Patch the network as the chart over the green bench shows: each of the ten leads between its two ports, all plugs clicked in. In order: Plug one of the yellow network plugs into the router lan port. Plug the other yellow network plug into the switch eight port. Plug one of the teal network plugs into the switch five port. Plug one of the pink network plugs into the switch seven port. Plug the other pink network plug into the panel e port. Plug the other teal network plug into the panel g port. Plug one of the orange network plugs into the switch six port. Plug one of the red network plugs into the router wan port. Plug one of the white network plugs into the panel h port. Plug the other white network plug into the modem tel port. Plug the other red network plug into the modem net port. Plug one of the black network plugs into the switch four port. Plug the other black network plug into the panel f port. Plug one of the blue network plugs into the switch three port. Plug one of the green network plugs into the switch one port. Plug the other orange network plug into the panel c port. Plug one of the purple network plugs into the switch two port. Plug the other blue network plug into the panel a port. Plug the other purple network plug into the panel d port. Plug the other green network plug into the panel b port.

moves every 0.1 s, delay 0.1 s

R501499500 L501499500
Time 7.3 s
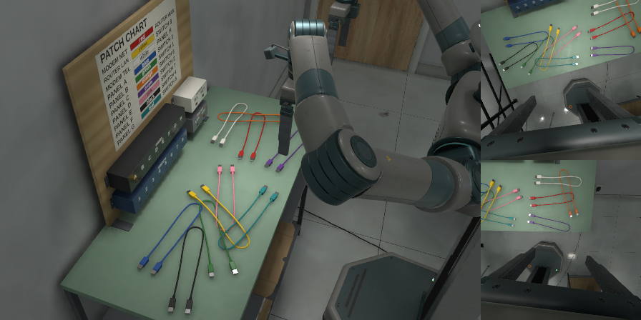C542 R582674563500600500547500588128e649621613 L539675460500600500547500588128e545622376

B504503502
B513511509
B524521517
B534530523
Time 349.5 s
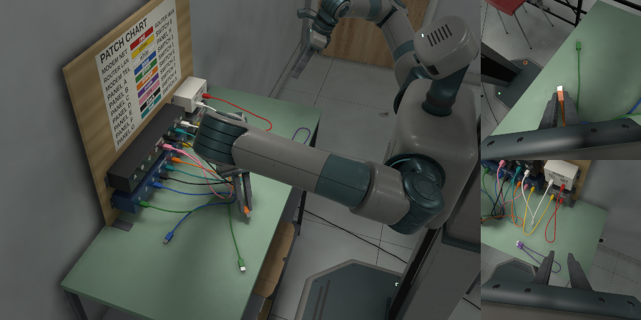C542 R554701578463593503510501599034e642667625 L511752471515591461407499463014e497645425

L493457517e509478508
L493458517e509479508
L493458516500502500500e508483509
L490462514500507500500e508485509
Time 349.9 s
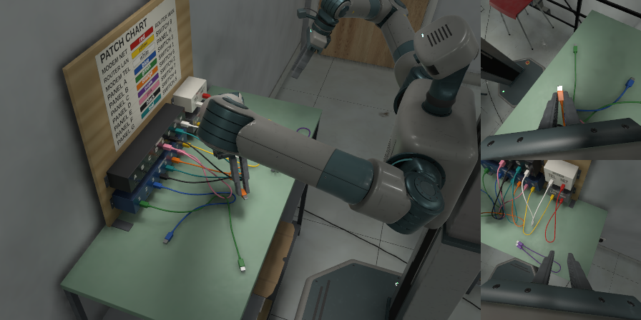C542 R554701578463593503510501599034e642667625 L509739477515591461407499463014e500638427

L487468511500515500500e507488510
L482476507500526500500e506491510
L477483503500536500500e504494507
L474487500501543500500e503494502
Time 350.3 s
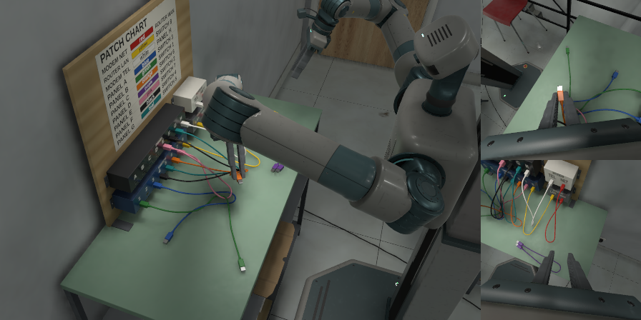C542 R554701578463593503510501599034e642667625 L504729481508591459402500481014e502634430

L473490499501547500500
L472491498501549500500
L472491499500549500500
L472491499500549500500
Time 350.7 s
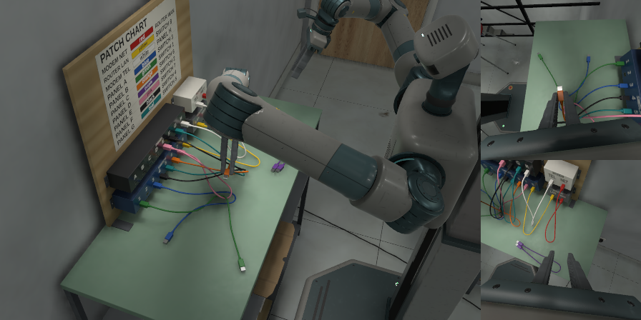C542 R554701578463593503510501599034e642667625 L495726481487591462405500532014e502632427

L472491499500549500500e498495475
L471491499501549500500e498495469
L472490499501550500500
L472491498501550500500
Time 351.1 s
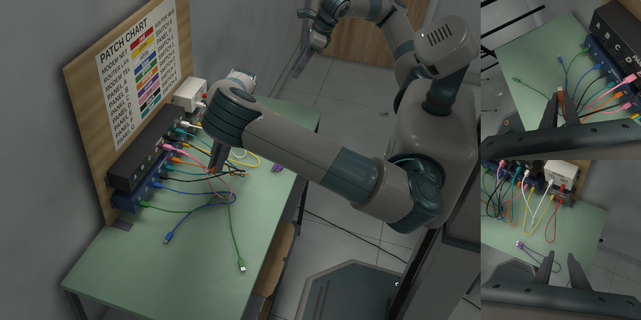C542 R554701578463593503510501599034e642667625 L486723481469591474436500577014e501631417

L472491498500549500500
L472491498500549500500
L471491499500549500500e497511451
L469491499501546500500e499511453
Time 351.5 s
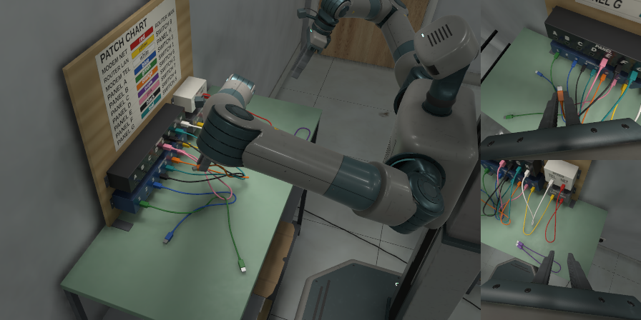C542 R554701578463593503510501599034e642667625 L477721481461592494486500599014e499633402

L465491500501541500500e499514459
L461495502501530501500
L459501505500520501500
L459507508500511501500
